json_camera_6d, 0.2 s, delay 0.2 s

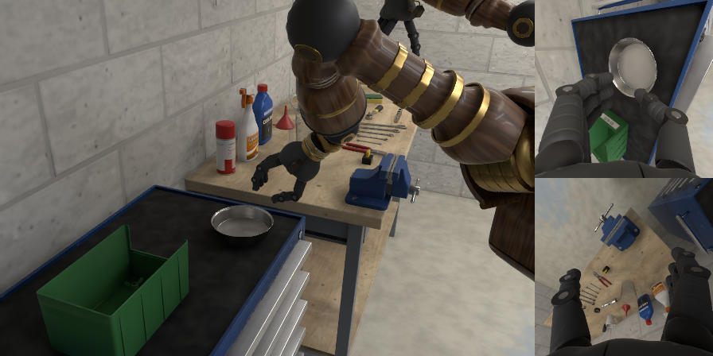R 338 -335 1298, -2 90 43, -92 15 -36, 126, tips 0 -75 145, 23 74 147, 0 74 147, -23 74 147. L 5 25 1107, -60 57 56, 68 73 0, 31, tips 0 25 145, 23 -24 147, 0 -24 147, -23 -23 147. Camera 639, 2 -90 -43
{"right": {"position": [0.338, -0.335, 1.298], "rotation": [0.395, 0.403, -0.825, -0.918, 0.153, -0.365], "gripper": 0.126, "thumb": [0.000, -0.075, 0.145], "index": [0.023, 0.074, 0.147], "middle": [0.000, 0.074, 0.147], "ring": [-0.023, 0.074, 0.147]}, "left": {"position": [0.005, 0.025, 1.107], "rotation": [0.413, -0.383, 0.827, 0.683, 0.731, -0.003], "gripper": 0.031, "thumb": [0.000, 0.025, 0.145], "index": [0.023, -0.024, 0.147], "middle": [0.000, -0.024, 0.147], "ring": [-0.023, -0.023, 0.147]}}

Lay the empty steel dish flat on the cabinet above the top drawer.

{"right": {"position": [0.337, -0.334, 1.297], "rotation": [0.397, 0.402, -0.825, -0.918, 0.154, -0.366], "gripper": 0.126, "thumb": [0.000, -0.075, 0.145], "index": [0.023, 0.074, 0.147], "middle": [0.000, 0.074, 0.147], "ring": [-0.023, 0.074, 0.147]}, "left": {"position": [0.005, 0.026, 1.105], "rotation": [0.413, -0.383, 0.826, 0.683, 0.730, -0.003], "gripper": 0.031, "thumb": [0.000, 0.025, 0.144], "index": [0.023, -0.024, 0.147], "middle": [0.000, -0.024, 0.147], "ring": [-0.023, -0.024, 0.146]}}
